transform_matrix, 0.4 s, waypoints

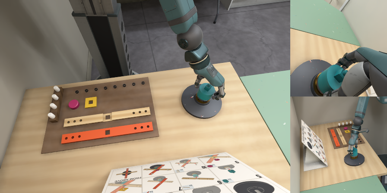R 422 578 87, 0 0 -100, 55 84 0, 61, tips 15 8 124, 24 84 126, 7 84 125. Base. Camera 774 392 605, -51 -9 -86, -9 99 -5
matrix: -0.836 0.549 0.002 0.422 0.549 0.836 0.001 0.578 -0.001 0.002 -1.000 0.087; gripper: 0.061; thumb: 0.015 0.008 0.124; index: 0.024 0.084 0.126; middle: 0.007 0.084 0.125
base: 0.000 0.000 0.000

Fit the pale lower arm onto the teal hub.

matrix: -0.835 0.550 0.004 0.422 0.550 0.835 0.001 0.578 -0.003 0.003 -1.000 0.100; gripper: 0.067; thumb: 0.015 0.005 0.124; index: 0.024 0.088 0.125; middle: 0.007 0.088 0.125
